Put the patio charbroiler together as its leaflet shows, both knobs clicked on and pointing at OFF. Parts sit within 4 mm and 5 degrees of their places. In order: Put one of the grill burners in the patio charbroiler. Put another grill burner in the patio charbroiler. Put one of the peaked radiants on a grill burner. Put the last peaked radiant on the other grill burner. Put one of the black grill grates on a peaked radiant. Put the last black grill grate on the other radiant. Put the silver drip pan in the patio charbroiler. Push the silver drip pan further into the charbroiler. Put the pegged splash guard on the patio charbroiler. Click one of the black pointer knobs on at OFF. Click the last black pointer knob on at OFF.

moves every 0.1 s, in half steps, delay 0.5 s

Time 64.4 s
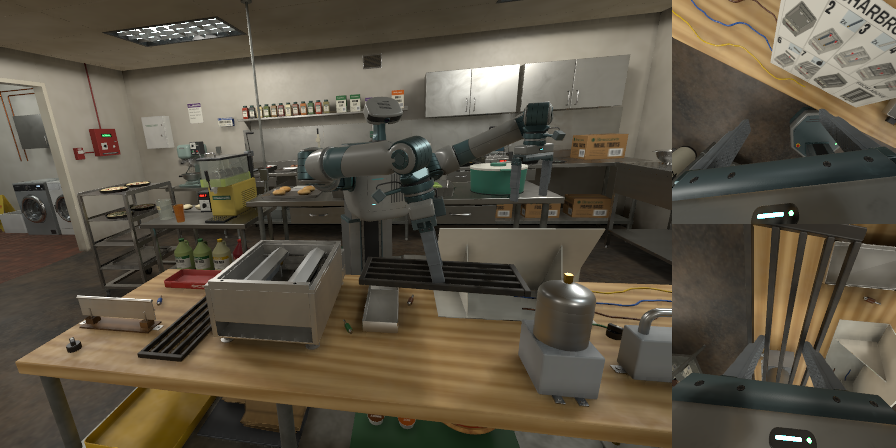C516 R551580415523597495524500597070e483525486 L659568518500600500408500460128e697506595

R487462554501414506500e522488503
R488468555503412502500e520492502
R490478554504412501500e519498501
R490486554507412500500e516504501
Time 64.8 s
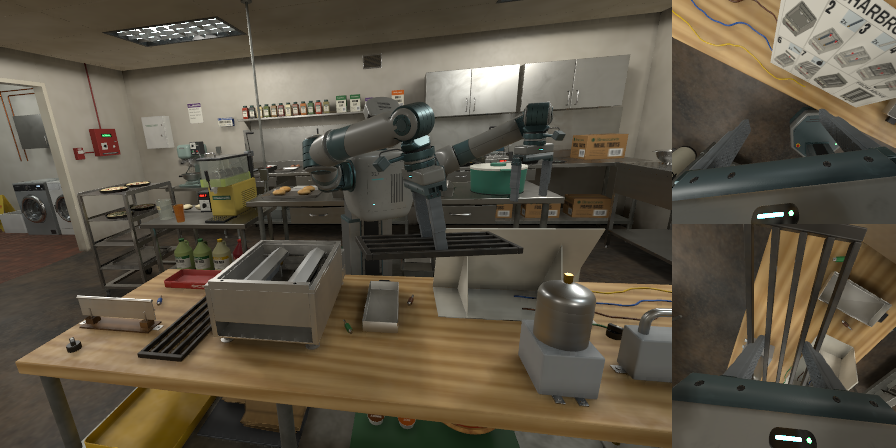C516 R550567421519598501483502599070e486519488 L659568518500600500408500460128e697506595

R488496552508414498500e514510497
R489500551509416497500e512504501
R490504546509424494500e507500500
R490506542509436494500e508492503
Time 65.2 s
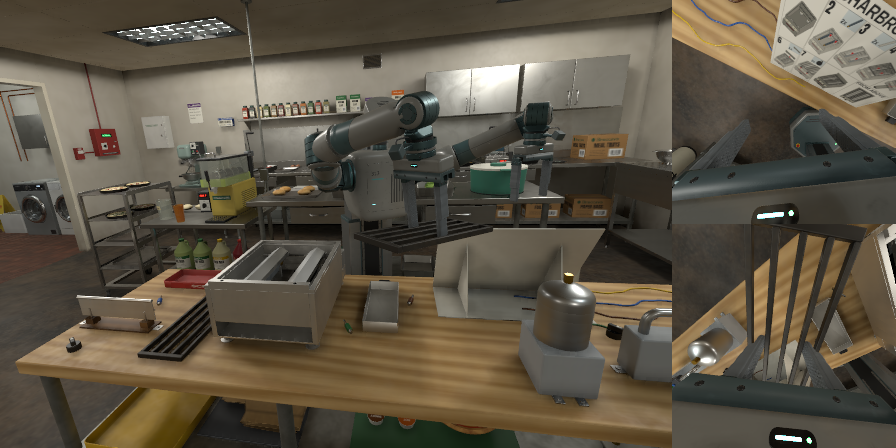C516 R548563429512599510436500577070e488517488 L659568518500600500408500460128e697506595

R493504531508452496500e508490506
R493502524507468497500e512492504
R497496515504482498500e513496502
Re514500500
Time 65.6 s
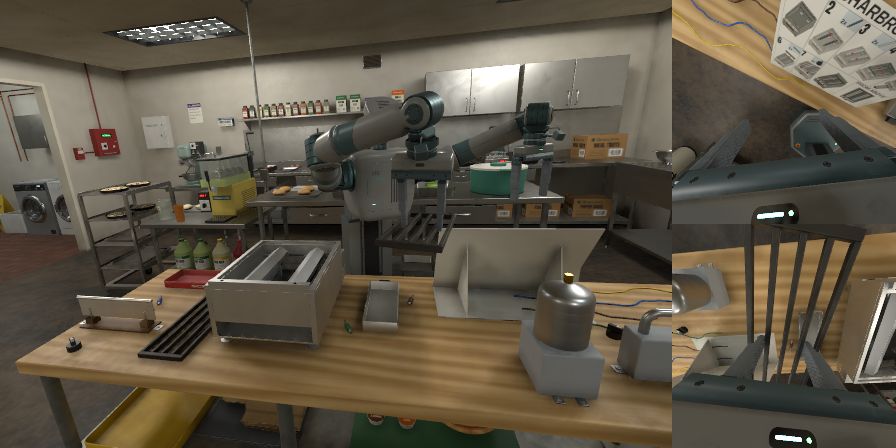C516 R547563437505598518406498535070e488518488 L659568518500600500408500460128e697506595

hold
hold
hold
hold
